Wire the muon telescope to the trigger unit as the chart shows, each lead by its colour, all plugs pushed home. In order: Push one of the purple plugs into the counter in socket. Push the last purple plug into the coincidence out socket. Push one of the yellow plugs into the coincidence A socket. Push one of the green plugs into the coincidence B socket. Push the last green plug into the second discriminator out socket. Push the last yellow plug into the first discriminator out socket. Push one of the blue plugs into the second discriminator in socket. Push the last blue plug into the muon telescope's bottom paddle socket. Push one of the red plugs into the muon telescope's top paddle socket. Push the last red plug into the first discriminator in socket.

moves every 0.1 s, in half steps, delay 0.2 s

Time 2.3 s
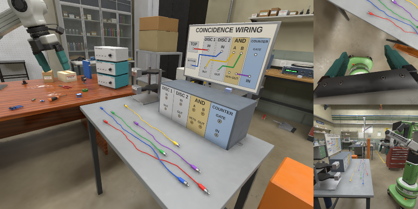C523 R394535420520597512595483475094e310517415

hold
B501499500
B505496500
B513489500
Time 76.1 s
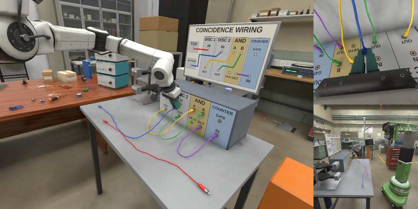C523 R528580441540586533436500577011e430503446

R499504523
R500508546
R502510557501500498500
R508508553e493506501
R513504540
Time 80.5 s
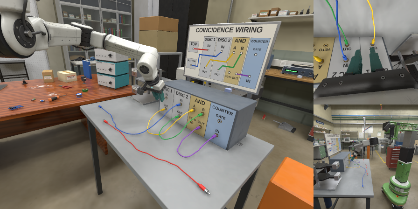C523 R501577459528585544415500553024e408500450

R402522546502460501500e445508501
R405522544500460500500e441522495
R404522546500460500503e433554489
R405524544500458500500e434554487
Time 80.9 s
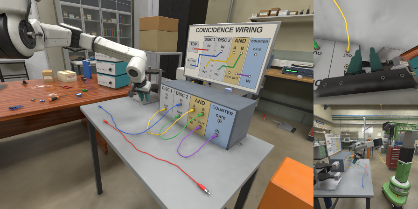C523 R480582469515585551404500527024e395503449

R406520543502458501504
R406524543502460501500
R406522543502460501500
R404522542502460501500e458512486
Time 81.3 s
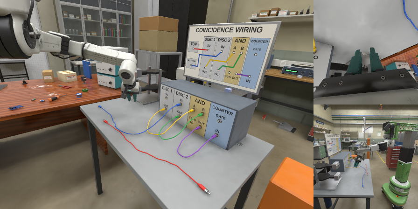C523 R460587479499585553400500497027e382511447

R404522542500460500500e462508486
R403520544500460500500e461508485
R401522543502460501500e463514484
R401524543501460503500e469518485
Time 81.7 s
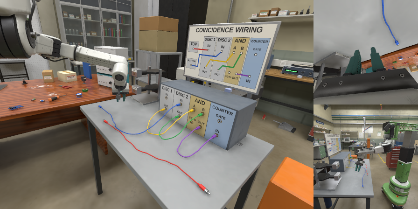C523 R440592488483584551405500468028e373514443

R400526542499460502500e469516485
R399530544500460500500e472520484
R400532542502462501500e478518486
R418530535502472501500
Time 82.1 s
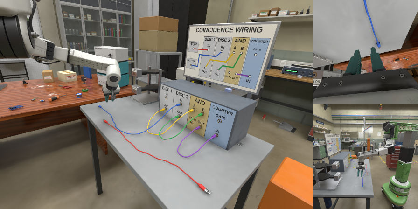C523 R418598497468584544419500442028e366518440

R442524525500484500500
R470512514500494500500
R490504504
hold
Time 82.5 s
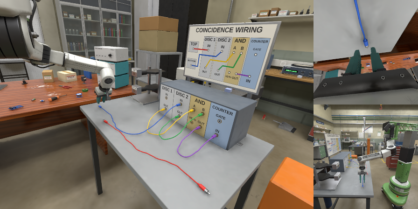C523 R405603503462584539428500431028e363521438

hold
hold
hold
R503498499
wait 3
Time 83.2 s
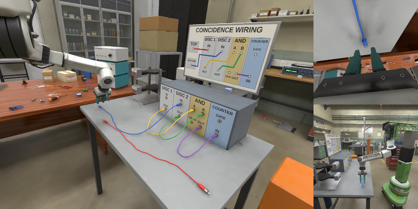C523 R405603503462584539428500431028e363521438

R497518503
R491536505
R491544505
R493536506
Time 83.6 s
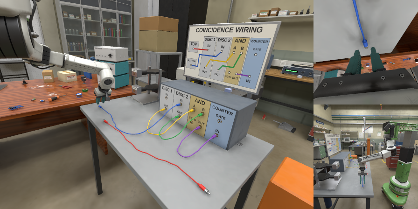C523 R405607503462584539428500431028e364523438

R497522503
hold
hold
R501500498500498500472
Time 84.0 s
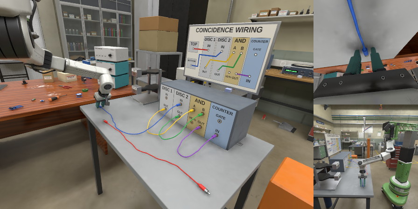C523 R404612504462584540428500431028e365527437

hold
hold
hold
R500500500
hold
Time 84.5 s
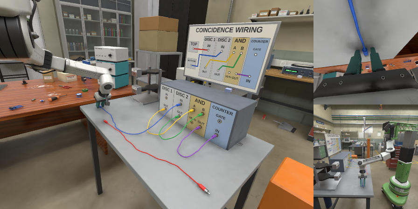C523 R404612504462584539428500430017e365527437

hold
hold
R503480503500506500500e496478505
R508460508500512500500
R511452511501524498500
